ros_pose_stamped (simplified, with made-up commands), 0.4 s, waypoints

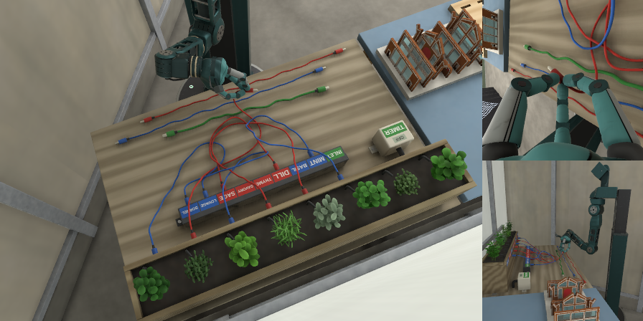R 323 123 95, 1 72 -70, -2 -70 -72, 6, tips 0 -15 152, 8 5 152, -9 5 152. Base. Camera 938 197 1057, -36 -6 -93, -6 100 -4
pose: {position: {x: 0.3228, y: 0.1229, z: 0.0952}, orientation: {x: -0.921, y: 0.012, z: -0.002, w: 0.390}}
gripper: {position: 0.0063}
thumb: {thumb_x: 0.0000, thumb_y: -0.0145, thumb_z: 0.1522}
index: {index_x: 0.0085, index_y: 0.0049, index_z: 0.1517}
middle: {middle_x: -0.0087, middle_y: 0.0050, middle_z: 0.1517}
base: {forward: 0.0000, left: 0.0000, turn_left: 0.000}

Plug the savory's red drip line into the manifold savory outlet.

pose: {position: {x: 0.3799, y: 0.0462, z: 0.0926}, orientation: {x: -0.901, y: 0.197, z: -0.082, w: 0.377}}
gripper: {position: 0.0000}
thumb: {thumb_x: 0.0000, thumb_y: -0.0146, thumb_z: 0.1523}
index: {index_x: -0.0042, index_y: -0.0019, index_z: 0.1443}
middle: {middle_x: 0.0040, middle_y: -0.0018, middle_z: 0.1444}
base: {forward: -0.0001, left: 0.0000, turn_left: 0.000}
